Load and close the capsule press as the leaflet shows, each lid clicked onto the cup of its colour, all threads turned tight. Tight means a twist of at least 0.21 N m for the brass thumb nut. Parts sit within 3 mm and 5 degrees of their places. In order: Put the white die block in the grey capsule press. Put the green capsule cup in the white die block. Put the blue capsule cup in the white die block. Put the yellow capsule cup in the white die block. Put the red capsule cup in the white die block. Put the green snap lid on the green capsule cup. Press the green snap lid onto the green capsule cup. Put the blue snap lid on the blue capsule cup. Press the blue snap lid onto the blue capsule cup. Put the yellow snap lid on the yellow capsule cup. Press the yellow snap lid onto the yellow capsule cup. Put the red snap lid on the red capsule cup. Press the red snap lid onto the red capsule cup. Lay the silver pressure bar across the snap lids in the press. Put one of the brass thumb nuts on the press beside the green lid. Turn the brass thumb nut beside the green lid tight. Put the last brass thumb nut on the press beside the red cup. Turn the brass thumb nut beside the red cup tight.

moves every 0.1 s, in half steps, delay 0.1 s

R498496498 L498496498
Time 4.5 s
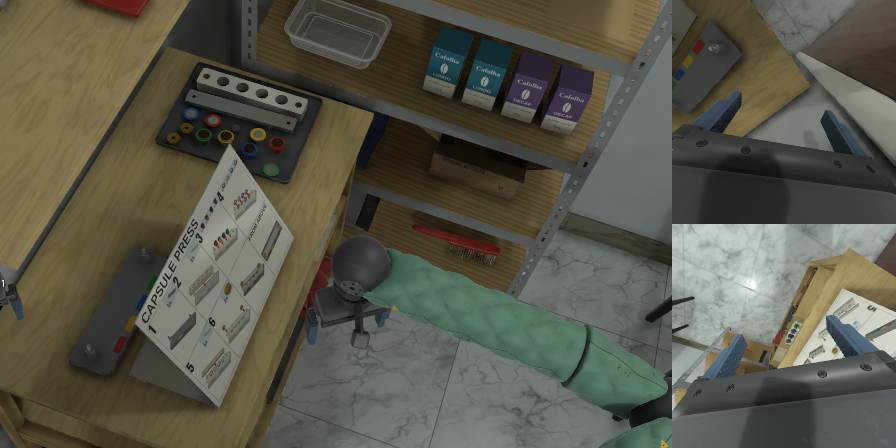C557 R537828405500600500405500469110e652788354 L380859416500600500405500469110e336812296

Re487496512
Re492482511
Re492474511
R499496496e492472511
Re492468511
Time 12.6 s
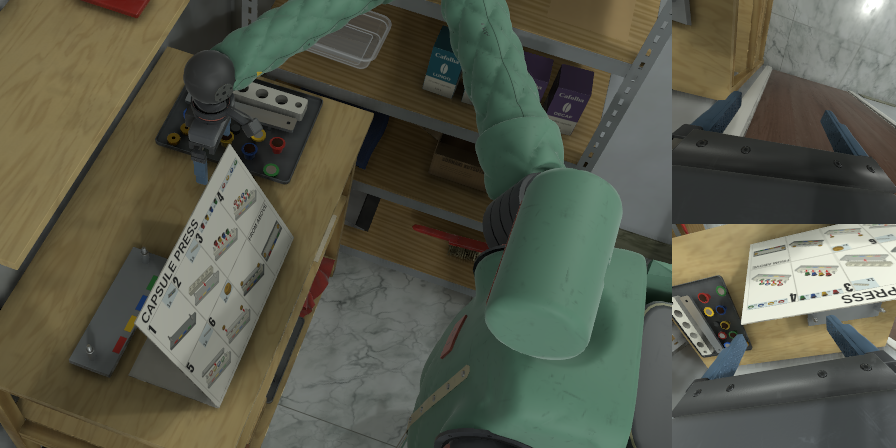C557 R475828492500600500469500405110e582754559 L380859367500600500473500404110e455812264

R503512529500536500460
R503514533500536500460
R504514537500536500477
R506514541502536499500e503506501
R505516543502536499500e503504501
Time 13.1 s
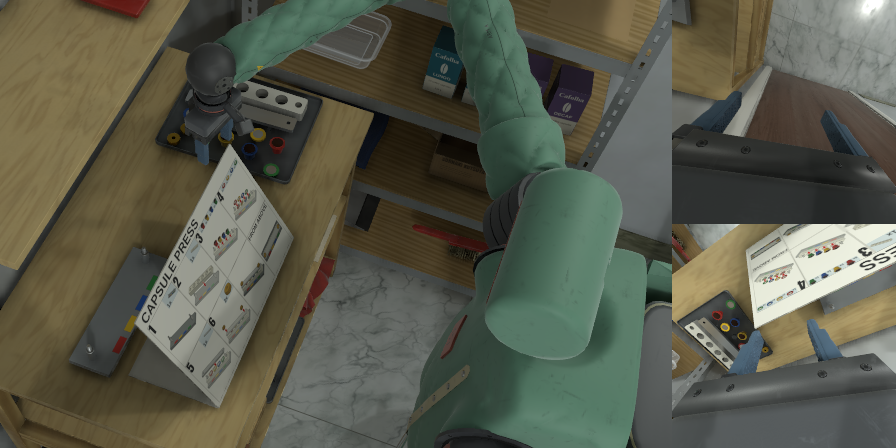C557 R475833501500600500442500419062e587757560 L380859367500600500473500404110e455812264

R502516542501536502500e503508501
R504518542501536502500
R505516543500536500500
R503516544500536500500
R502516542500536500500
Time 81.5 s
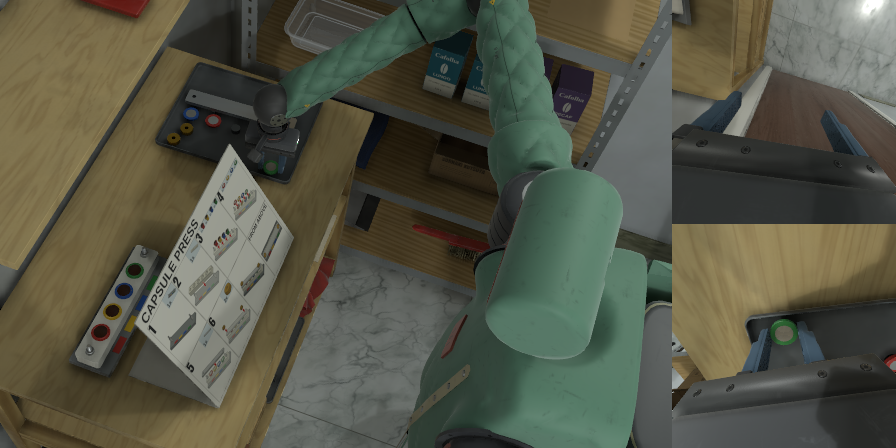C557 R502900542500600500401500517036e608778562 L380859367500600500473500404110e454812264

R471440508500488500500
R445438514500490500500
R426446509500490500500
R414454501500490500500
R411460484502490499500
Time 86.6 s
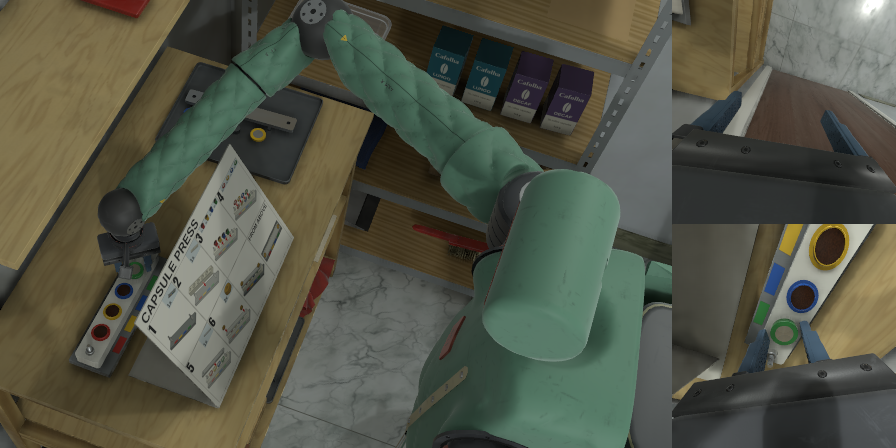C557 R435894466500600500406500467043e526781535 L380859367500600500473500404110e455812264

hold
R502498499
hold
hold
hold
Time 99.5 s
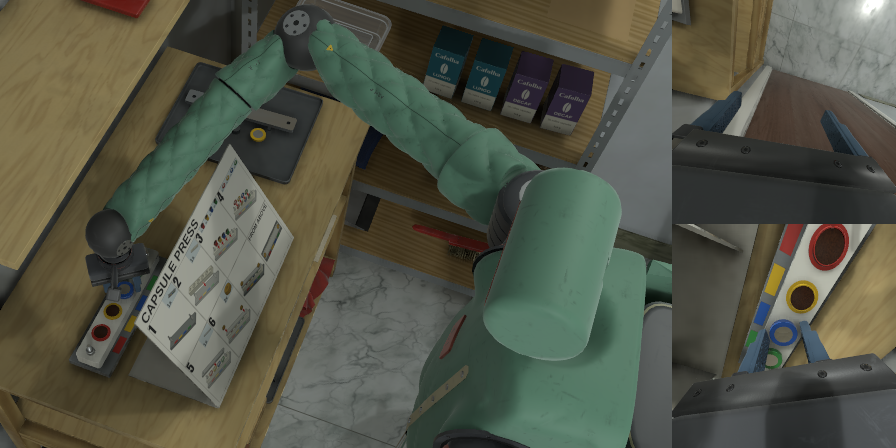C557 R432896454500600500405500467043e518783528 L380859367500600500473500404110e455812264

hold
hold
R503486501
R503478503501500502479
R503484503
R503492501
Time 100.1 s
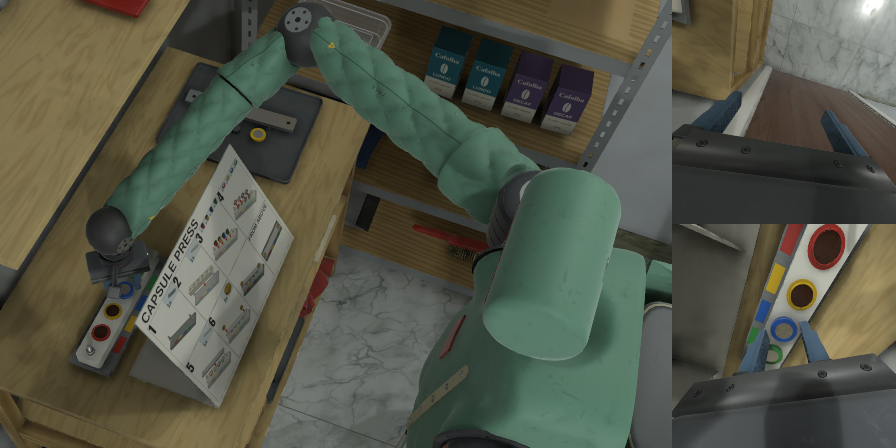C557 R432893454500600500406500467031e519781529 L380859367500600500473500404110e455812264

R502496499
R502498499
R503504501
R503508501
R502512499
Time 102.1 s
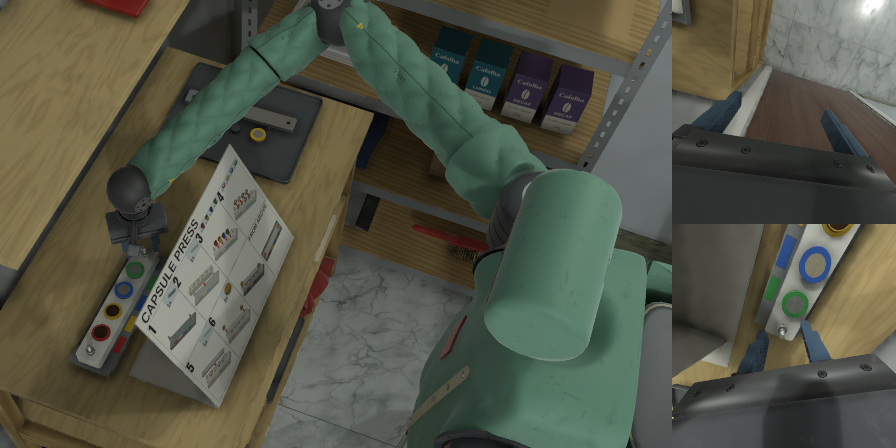C557 R441890482500600500405500468045e536777542 L380859367500600500473500404110e455812264

R535500591e548506528
R537500591e550504527
R536500589e543508521
R537502591e542508519
R537502591500502500500e544504519
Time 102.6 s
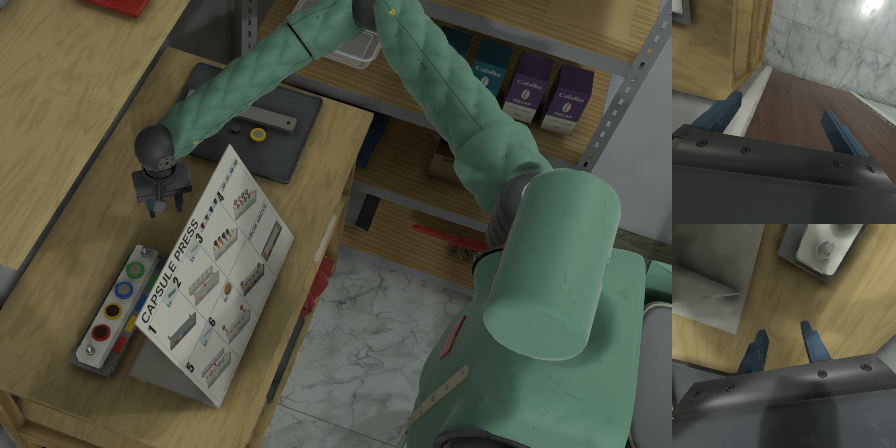C557 R450890505500600500405500468045e554777551 L380858367500600500473500404110e455811264

R536504589e537508515
R538500593e541504516 Le493506516
R540500587
R543496588
R546502585502502499500
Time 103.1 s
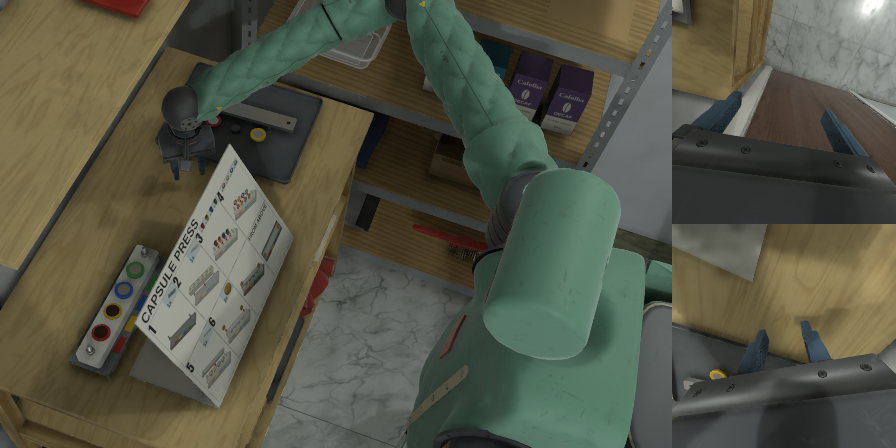C557 R460892531500600499405500469045e570777557 L380859367500600500473500404110e455812264

R547500582
R549500584e533502508
R555500581e535500507
R559500575e540502508
R567500570e546506507
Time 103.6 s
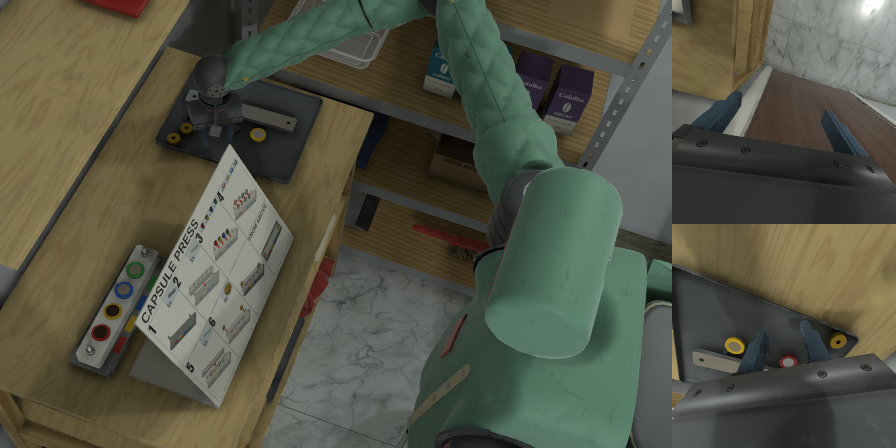C557 R474893554500600500405500470045e586777561 L380859367500600500473500404110e455812264

R572498559e548506506
R570498545e543502504
R564500530500502500500
R552498516
R536498505
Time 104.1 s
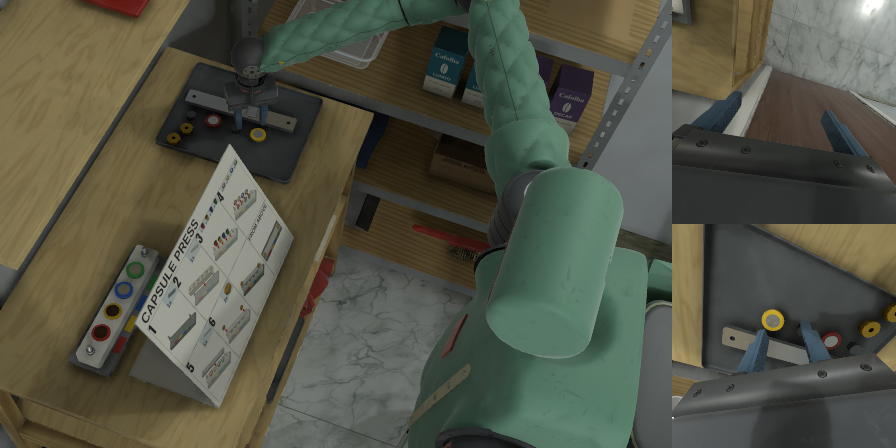C557 R491894566500600500404500470045e603777562 L380859367500600500474500404110e455812264

R517496500
hold
hold
hold
hold
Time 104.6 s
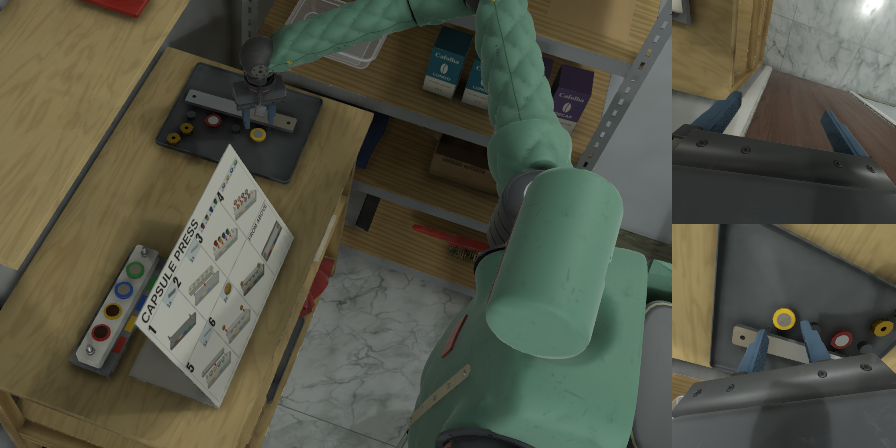C557 R493894566500600500404500470045e605777562 L380859367500600500473500404110e455812264

hold
hold
R502494495
hold
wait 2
R501524497
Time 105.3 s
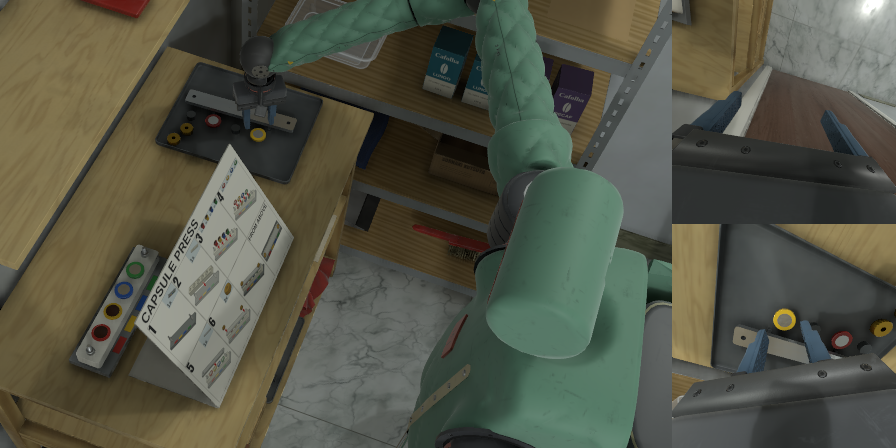C557 R493894566500600500404500470045e605777562 L380859367500600500473500404110e455812264

R501548497
R502544499
R501526497
R501514497
R501506497
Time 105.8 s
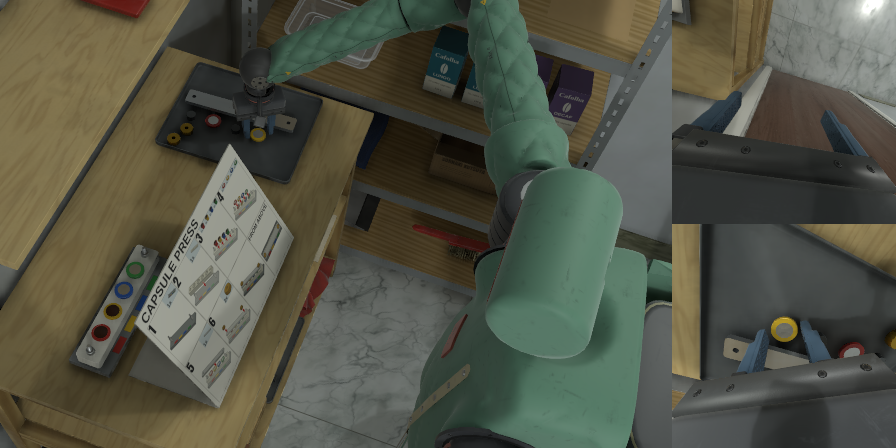C557 R493903566500600500404500470045e601780562 L380859367500600500473500404110e455812264

R502500499
R502498499
hold
R501496497500500500497
R501496497501500502496
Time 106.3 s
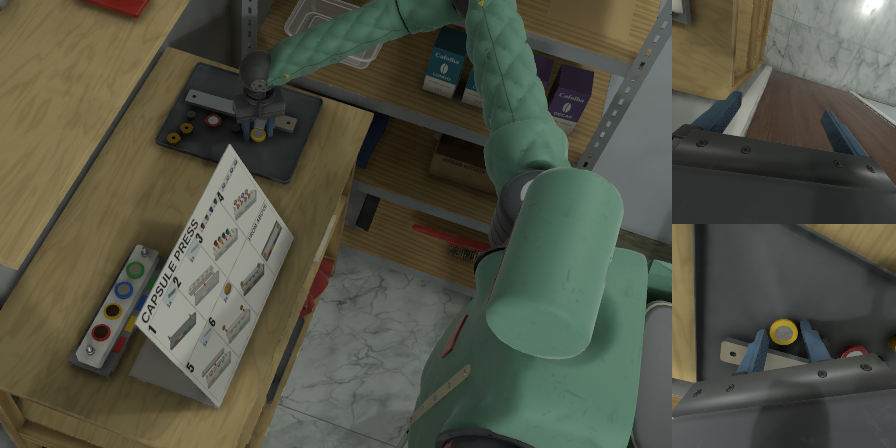C557 R493905566500600500404500470045e600780562 L380859367500600500473500404110e455812264

hold
R504494498500500500497
hold
R501496497502500499497
hold
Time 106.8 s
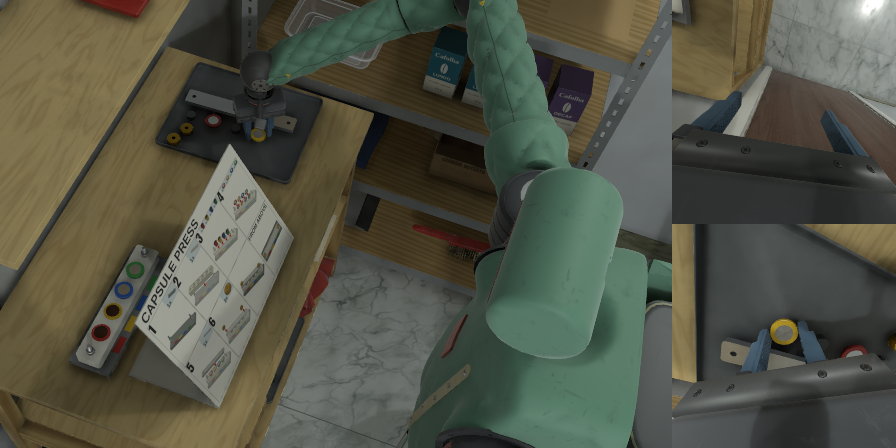C557 R493904566500600500404500470036e601780562 L380859367500600500473500404110e455812264

hold
hold
hold
R501484497
R498470496e485492500
R487462495
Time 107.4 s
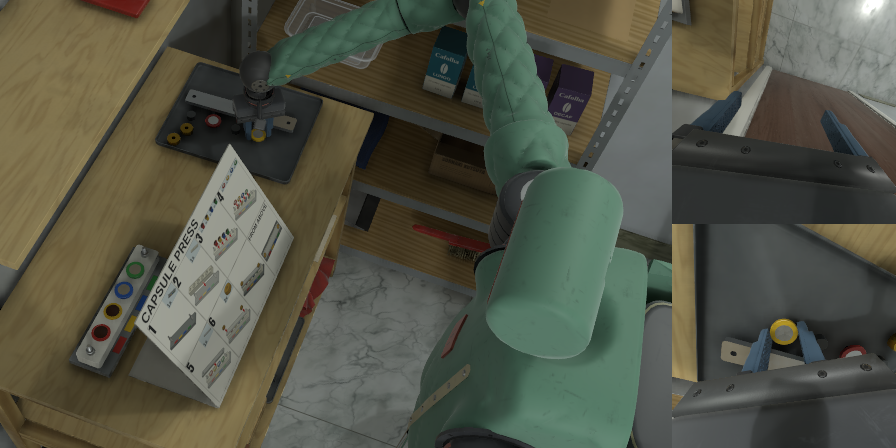C557 R493903566500600500404500470036e601779562 L380859367500600500473500404110e455812264

R471458488
R448462474
R430466460
R426470446500498500500
R432474435e416496489
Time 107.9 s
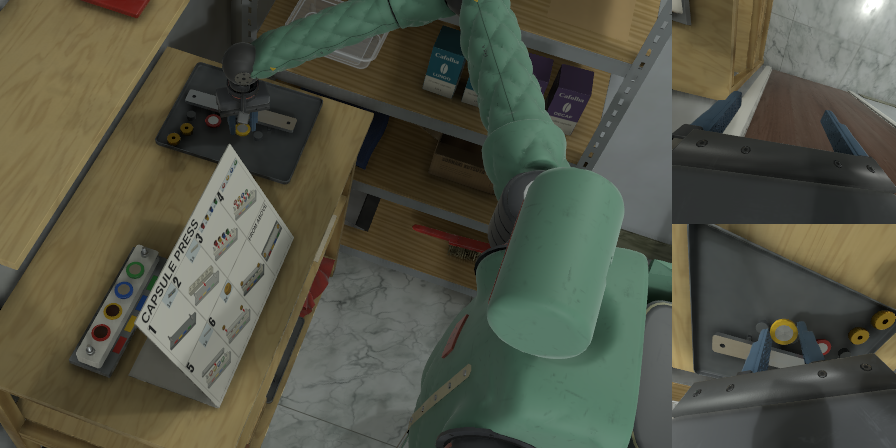C557 R480894559500600500405500470036e591777561 L380859367500600500474500404110e455812264

R439476424e419494488
R445480419e423496486
R450482415
R454484415
R458488413
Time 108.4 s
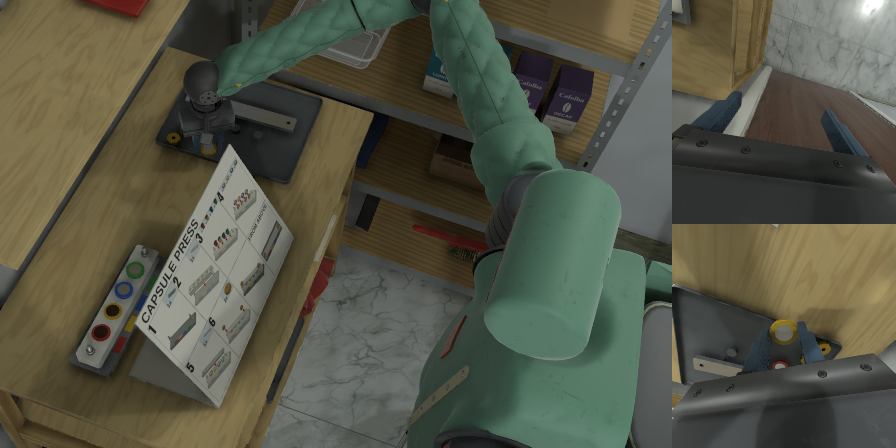C557 R464889538500600500405500470036e575775558 L380859367500600500473500404110e454812264

R459490411
R461490410498498501500e426502476
R463492409e425500475
R464492407e416504469
R466494406
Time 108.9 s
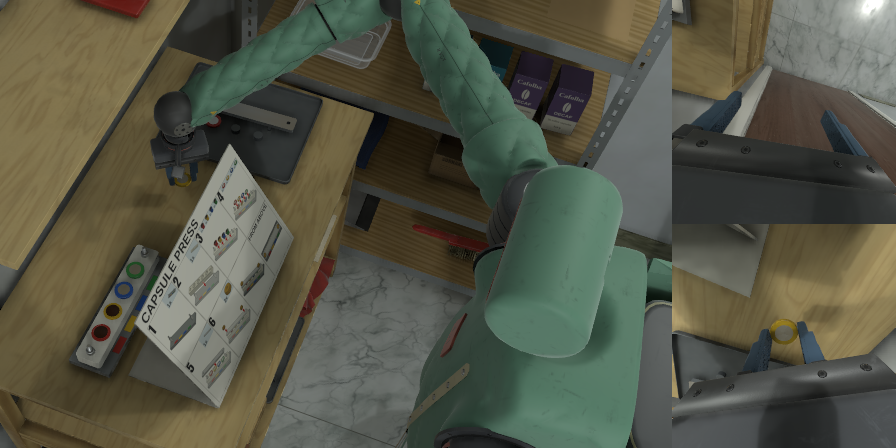C557 R453887513500600500405500469036e558775553 L380859367500600500473500404110e455812264

R463490405
R465494404
R468496407
R469494407500498500500e420504457
R467496403
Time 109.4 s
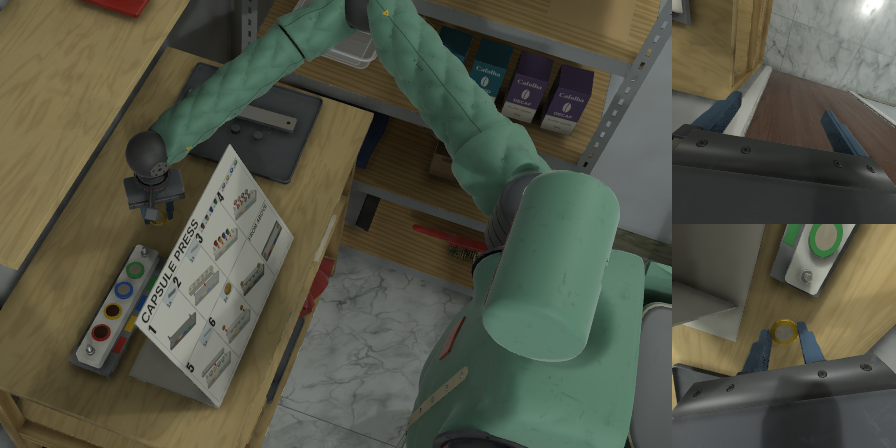C557 R442887485500600500405500468036e541775545 L380859367500600500473500404110e454813264

R467496403
R470498404
R468498407
R469498409e427512443
R471498408
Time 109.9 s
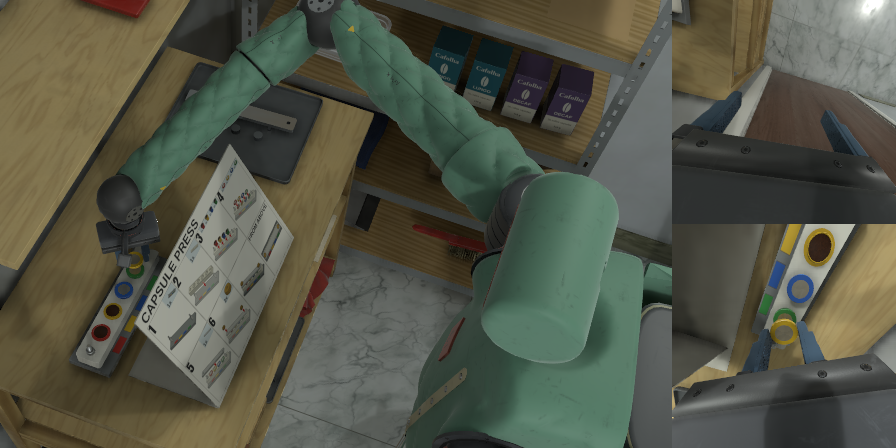C557 R434887462500600500405500468036e523777532 L380859367500600500473500404110e455812264

R473498418501498502500
R480502435
R485496452
R492498469
R498498484
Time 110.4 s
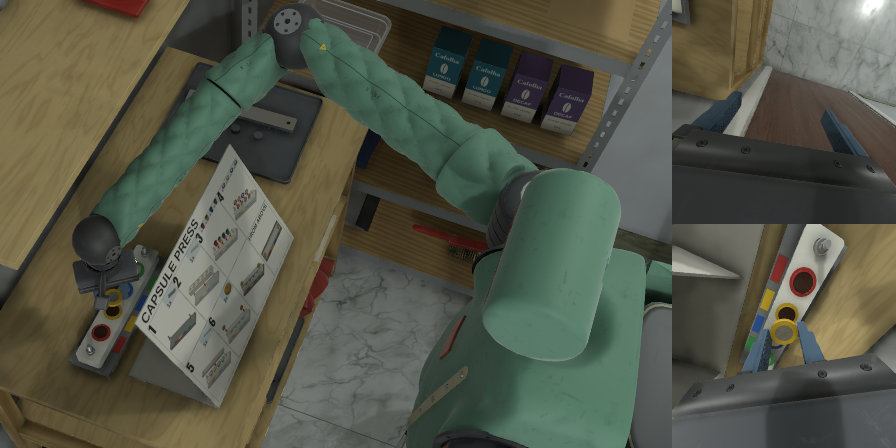C557 R428887444500600500406500467036e512779522 L379859367500600500473500404110e455811264

hold
hold
hold
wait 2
R502498504
R502500504
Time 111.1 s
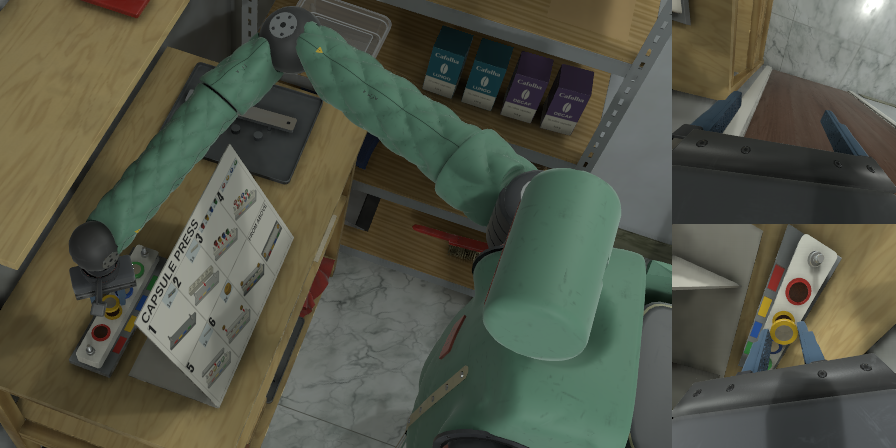C557 R427887442500600500406500467036e512779522 L380859367500600500473500404110e455811264

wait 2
R503496501
hold
R504504500
R504512500
R503522501
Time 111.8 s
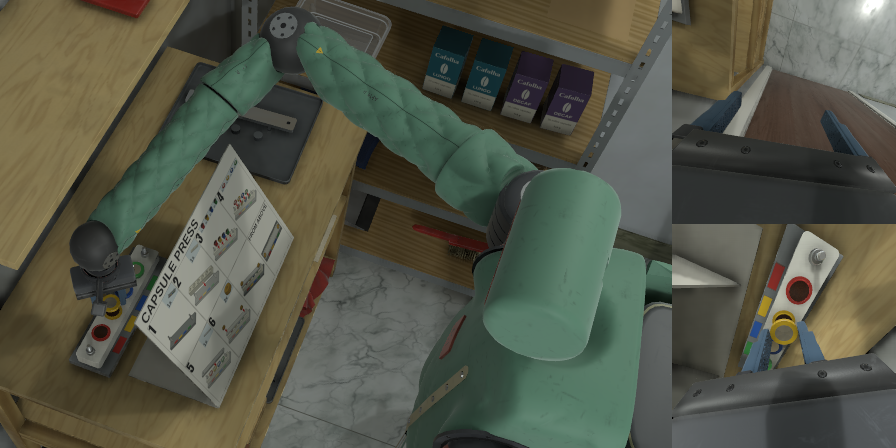C557 R428890443500600500405500467036e512780522 L380859367500600500473500404110e455811264

R502528499
R504524498e484520483
R502516499
R503508501
R503504501500500500507
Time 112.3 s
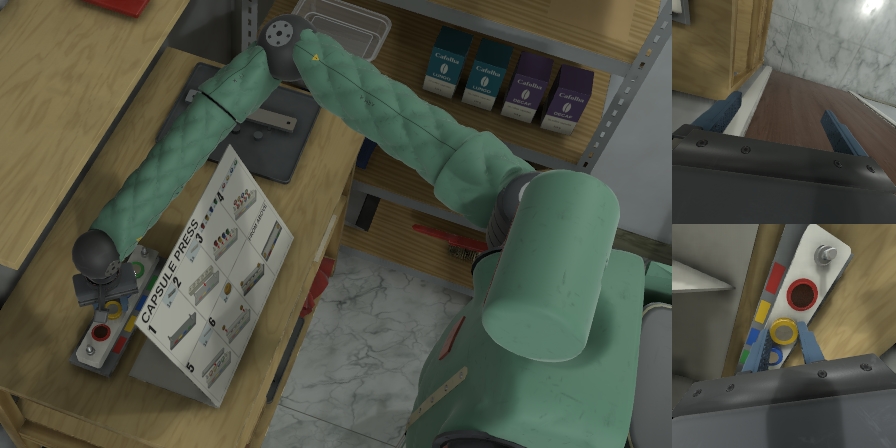C557 R428895443500600500406500467036e511783521 L379859367500600500473500404110e455812264

R503502501
hold
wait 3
R503488501
R503478501500500500479
R503482501
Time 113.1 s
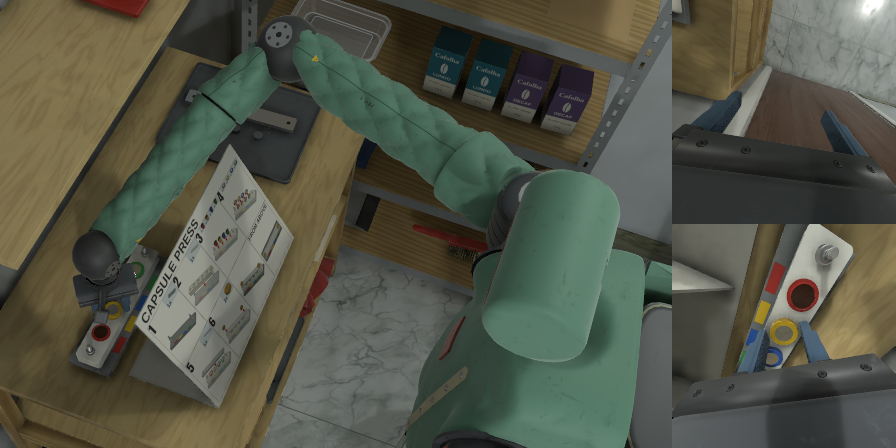C557 R428894443500600500406500467043e511782521 L380859367500600500473500404110e455812264

hold
hold
hold
R503502501
R503508501
R503514501
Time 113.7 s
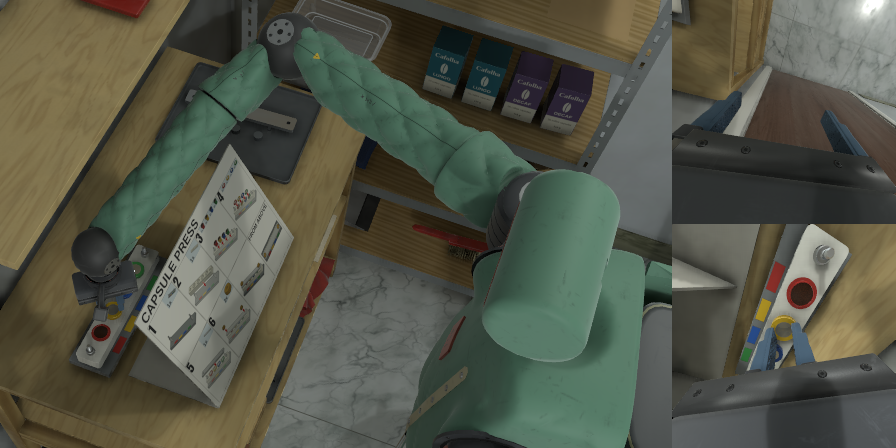C557 R428894443500600500406500467022e511782521 L380859367500600500473500404110e455812264

R502514499
R503522501
R503528501
R503528501
hold
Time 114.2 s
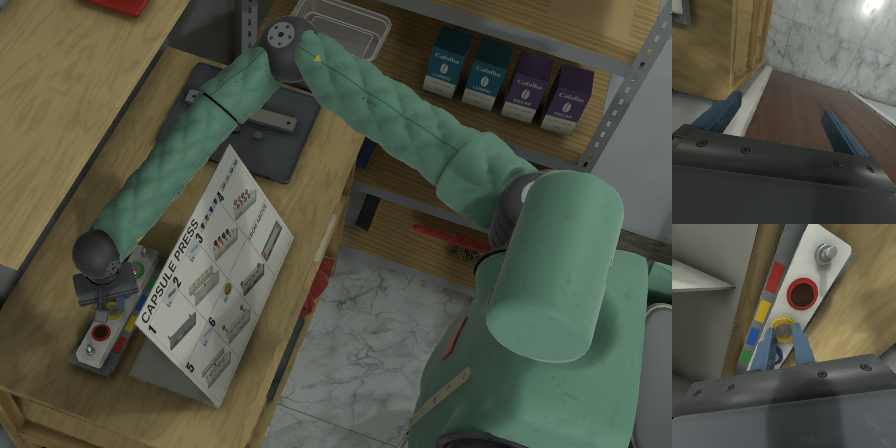C557 R428895443500600500406500467022e510783520 L380858367500600500473500404110e454812265

hold
hold
R503508501
R503490503
R506472510
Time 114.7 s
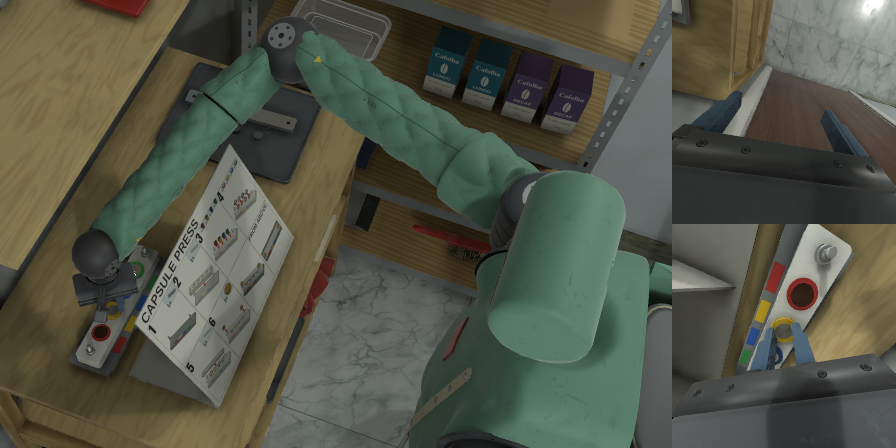C557 R427895443500600500406501467022e511783521 L379859367500600500473500404110e454812265

R513460521501500502523
R521464546e522484523
R528478573500502500500e539490536
R531492591e547500541
R531498597e549502540
